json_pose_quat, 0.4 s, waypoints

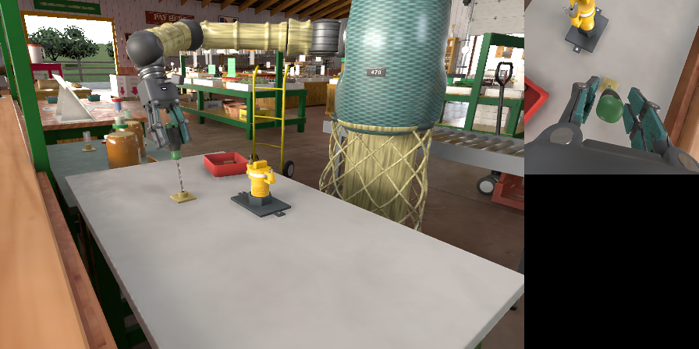R 773 -367 151, 11 41 -91, 96 -26 0, 50. Camera 1374 209 331, -84 -45 -32, -48 88 2
{"arm": {"position": [0.773, -0.367, 0.151], "rotation": [0.130, -0.776, -0.593, -0.173], "gripper": 0.050}}

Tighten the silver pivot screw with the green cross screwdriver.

{"arm": {"position": [0.774, -0.364, 0.153], "rotation": [0.074, -0.790, -0.602, -0.095]}}
